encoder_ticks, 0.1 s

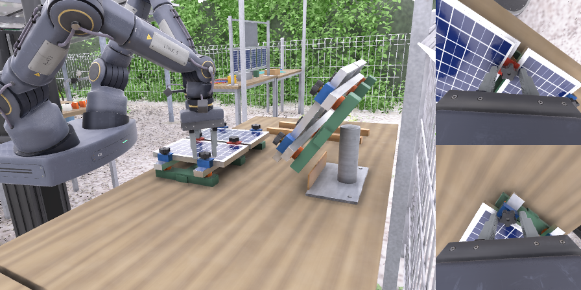R joints 6 56 37 92 -58 63 -58, 492 -57 91, 1 0 -100, -90 -44 -1, 43. L joints -22 35 -15 116 -20 34 37, 404 149 92, 0 0 -100, -19 98 0, 43. Torso joints 578. Base. Camera 753 -857 362, -26 92 -29, 97 25 -5
2116,2687,2469,3094,1389,2762,1385,43,1795,2452,1872,3367,1824,2437,2470,43,578,0,0,2048

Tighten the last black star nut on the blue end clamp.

2148,2707,2521,3093,1352,2794,1077,43,1728,2462,1787,3370,1911,2420,2717,43,578,0,0,2048
